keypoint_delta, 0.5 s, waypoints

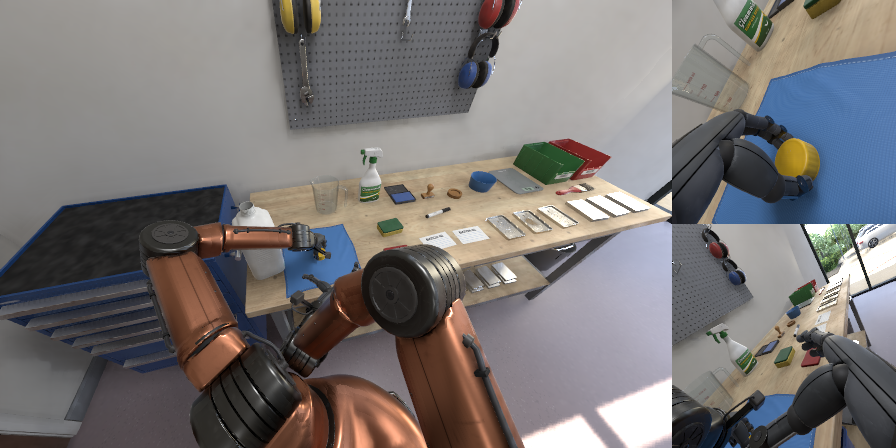R -15 510 348, -25 14 96, 97 0 25, 81, tips 13 -31 89, 18 110 89, 4 111 91, -11 111 88. L -61 673 529, 2 100 -1, -29 -1 -96, 41, tips 12 -13 104, 20 -66 106, 6 -67 105, -8 -36 47. Camera 697, 0 70 71, 100 0 0

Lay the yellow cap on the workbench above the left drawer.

Rt500500500i500500499m500500500r500500500 L500501499498501493502501508t500505500i500495500m500496500r500500500
